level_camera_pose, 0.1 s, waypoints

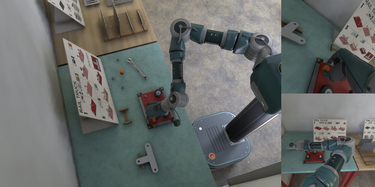R 63 1209 416, -1 100 0, -100 -1 -9, 8, tips 15 30 124, 16 61 125, 7 45 63, -10 43 56, -22 42 51. Base. Camera 1245, 0 91 42, 100 0 0
R516802354499600500400499491008t500500500i500500500m500500500r500500500l500500500 B500500500

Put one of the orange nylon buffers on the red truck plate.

R516802354499600500400499491000t501506499i501494499 B500499500
